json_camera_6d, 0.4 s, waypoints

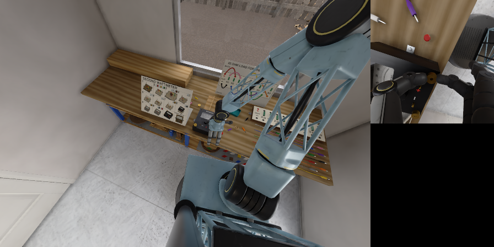R 205 59 923, 0 49 87, -9 87 -49, 18, tips 0 -23 157, 30 95 176, 0 18 160, -30 97 176. Base. Camera 1663, 0 -49 -87
{"arm": {"position": [0.205, 0.059, 0.923], "rotation": [0.996, 0.075, -0.040, -0.085, 0.868, -0.490], "gripper": 0.018, "thumb": [0.000, -0.023, 0.157], "index": [0.030, 0.095, 0.176], "middle": [0.000, 0.018, 0.160], "ring": [-0.030, 0.097, 0.176]}, "base": [0.000, 0.000, 0.000]}

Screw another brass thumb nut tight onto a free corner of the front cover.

{"arm": {"position": [0.205, 0.058, 0.922], "rotation": [0.996, 0.082, -0.045, -0.094, 0.867, -0.490], "gripper": 0.003, "thumb": [0.000, -0.019, 0.156], "index": [0.030, 0.095, 0.177], "middle": [0.000, 0.010, 0.157], "ring": [-0.030, 0.097, 0.176]}, "base": [0.000, 0.000, 0.001]}
